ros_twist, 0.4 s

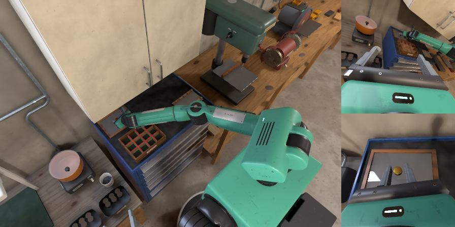R 851 144 25, 76 18 -63, 23 -97 0, 34. L 302 439 247, 90 -35 -27, -24 -90 37, 110. Base. Camera 86 355 1134, 43 -37 -83, -66 -75 -1

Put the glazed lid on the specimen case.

right_twist: {linear: {x: -0.001, y: 0.002, z: 0.005}, angular: {x: 0.00, y: 0.00, z: 0.00}}
right_gripper: {position: 0.000}
left_twist: {linear: {x: 0.000, y: 0.000, z: 0.000}, angular: {x: 0.00, y: 0.00, z: 0.00}}
left_gripper: {position: 0.110}
cmd_vel: {linear: {x: 0.000, y: 0.000}, angular: {z: 0.000}}
